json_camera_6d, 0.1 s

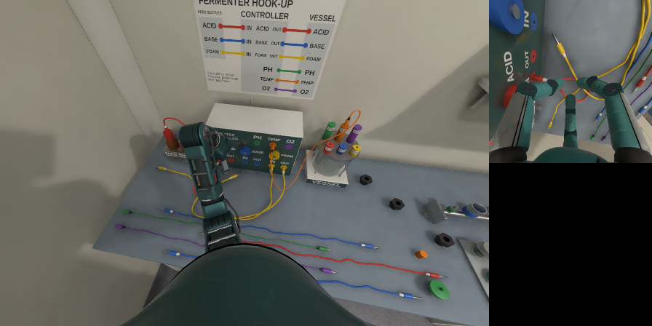R -93 12 707, 2 58 82, -44 74 -51, 26, tips 0 -21 153, 18 10 153, -19 11 153. Base. Camera 695, 0 -61 -79
{"arm": {"position": [-0.093, 0.012, 0.707], "rotation": [0.897, 0.352, -0.267, -0.441, 0.736, -0.513], "gripper": 0.026, "thumb": [0.000, -0.021, 0.153], "index": [0.018, 0.010, 0.153], "middle": [-0.019, 0.011, 0.153]}, "base": [0.000, 0.000, 0.000]}

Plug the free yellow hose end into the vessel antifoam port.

{"arm": {"position": [-0.087, 0.025, 0.743], "rotation": [0.885, 0.370, -0.282, -0.465, 0.726, -0.506], "gripper": 0.015, "thumb": [0.000, -0.014, 0.150], "index": [0.012, 0.006, 0.149], "middle": [-0.010, 0.006, 0.149]}, "base": [0.000, 0.000, 0.000]}
